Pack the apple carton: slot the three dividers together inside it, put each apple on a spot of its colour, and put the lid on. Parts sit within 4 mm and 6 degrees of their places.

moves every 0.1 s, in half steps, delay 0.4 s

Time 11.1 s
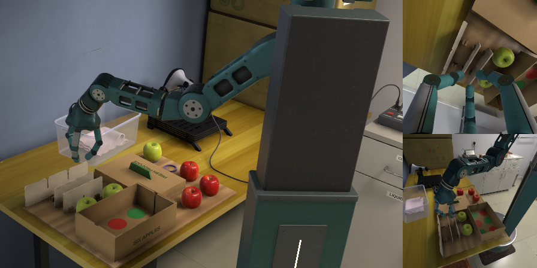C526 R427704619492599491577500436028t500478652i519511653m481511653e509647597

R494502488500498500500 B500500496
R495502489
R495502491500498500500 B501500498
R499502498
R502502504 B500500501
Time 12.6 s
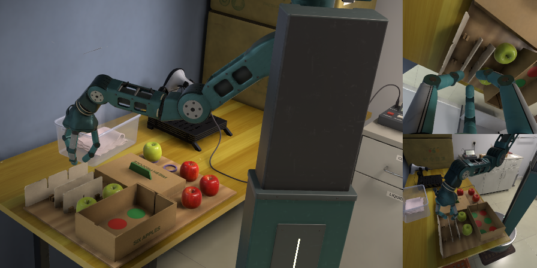C526 R425704615492599491578500438028t500478652i519511653m481511653e508647596

R511504526499506498500 B504500519
R512502528500506500500 B504500521
R515502528500508500500 B504500522
R516502530500508500500 B505500523
R516504532500508500500 B505500524
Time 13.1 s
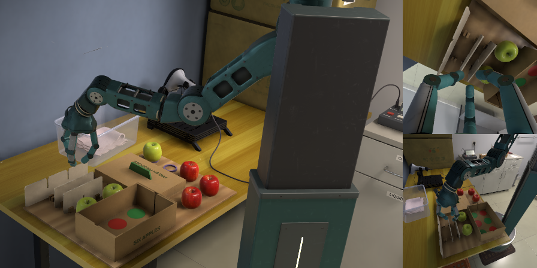C526 R425704613493599490579500439028t500478652i519511653m481511653e508649596

R517504536500510500500 B505500524
R517502538500510500500 B505500525
R519502537500510500500 B505500525
R519502537500510500500 B506500526
R517502538500510500500 B506500526
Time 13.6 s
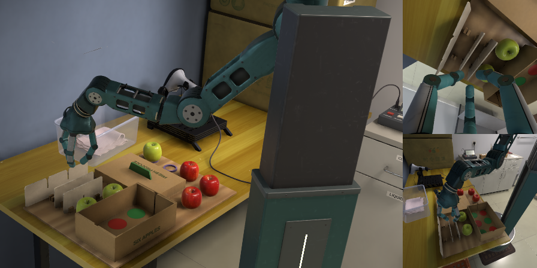C526 R424704612493599490580500440028t500478652i519511653m481511653e508651597

R518502540502510499500 B505500526
R518504540502510499500 B505500526
R520502539500510500500 B505500526
R520502539500510500500 B505500525
R519502542500510500500 B505500524
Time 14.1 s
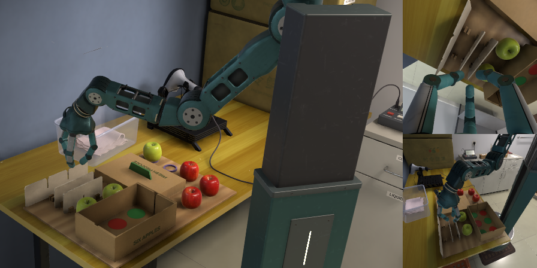C526 R424704611493599490580500440028t500478652i519511653m481511653e508653597

R518502540500510500500 B505500523
R518502540500510500500 B505500523
R517502538500510500500 B505500522
R517502536500510500500 B504500521
R516502535500508500500 B504500520
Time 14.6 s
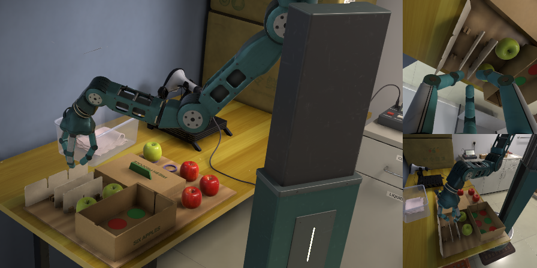C526 R424704611493599490580500440028t500478652i519511653m481511653e508655598

R515502533502508499500 B504500518
R514502531502508499500 B504500517
R512504532500508500500 B503500515
R511504530500506500500 B502500514
R511502526500506500500 B502500512
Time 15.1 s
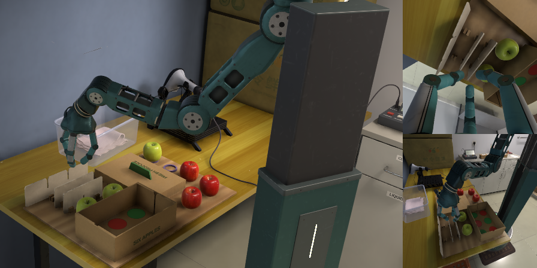C526 R425704612492599490580500439028t500478652i519511653m481511653e508657599

R512502523500506500500 B502500510
R509502522500506500500 B502500508
R507502519 B502500506
R504502516500504500500 B501500505
R504502512
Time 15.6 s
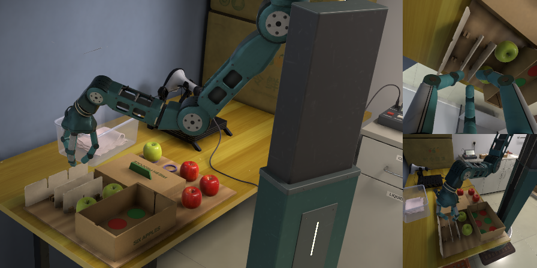C526 R425704614492599491579500439028t500478652i519511653m481511653e508658600

R503502510
R504502507
R501502506500502500500
R500502504
hold
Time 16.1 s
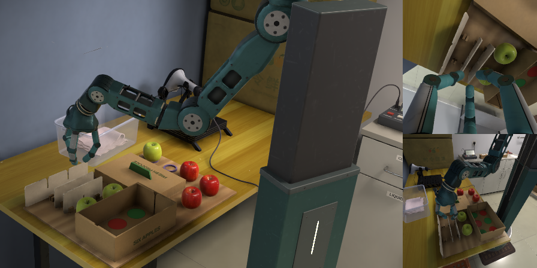C526 R426705616492599490578500437028t500478652i519511653m481511653e508658601

hold
hold
R500504500
R500514500e498512501
R500530500e498526501
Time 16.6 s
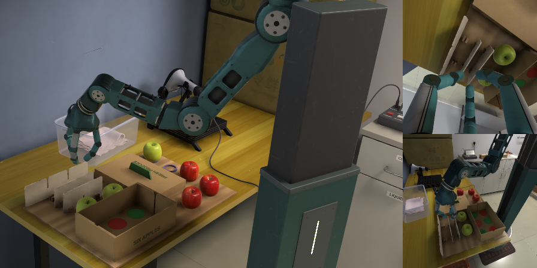C526 R426704617492599491577500437028t500478652i519511653m481511653e509658601

R500538500e498536501
R500532500e498530501
Re498516501
hold
hold
hold
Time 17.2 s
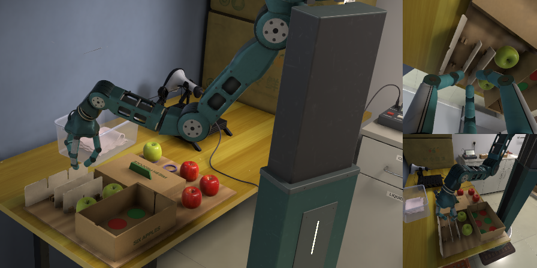C526 R426711617492599491577500437028t500478652i519511653m481511653e509665601

hold
R491506505498500501500
R483508511496500502500
R468510521494500505500
R456514529492500506500
R450516535491500509500
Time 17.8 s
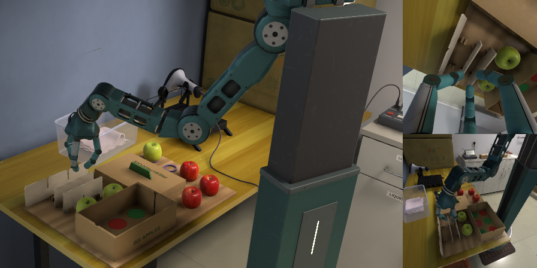C526 R426711617492599491577500437028t500478652i519511653m481511653e508665601

R450516535491500509500
R464512525492500506500
R476508515496500505500
R490506507
hold
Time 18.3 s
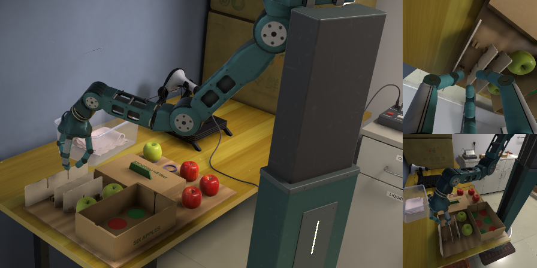C526 R416714623487598484577500437028t500478652i519511653m481511653e501659607

R500502500
hold
hold
hold
R499502498
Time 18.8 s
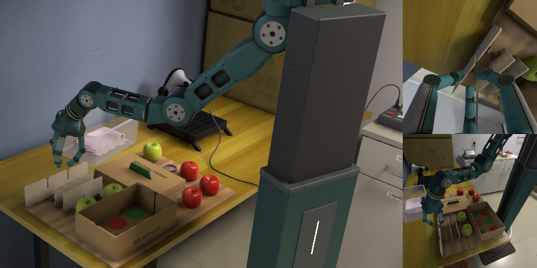C526 R412715626485597481577500437028t500478652i519511653m481511653e498656609

hold
R499504498
hold
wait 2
R500510500
R500522500
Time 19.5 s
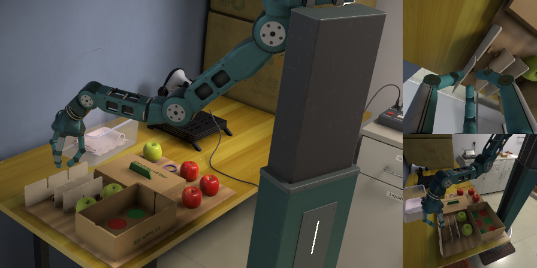C526 R412715626485597482577500437028t500478652i519511653m481511653e498656609

R501540502
R499550503
R499546503
R498532501t500502500i497499500m503498500
R500518500t500504500i496497500m505497500
R500510500t500504500
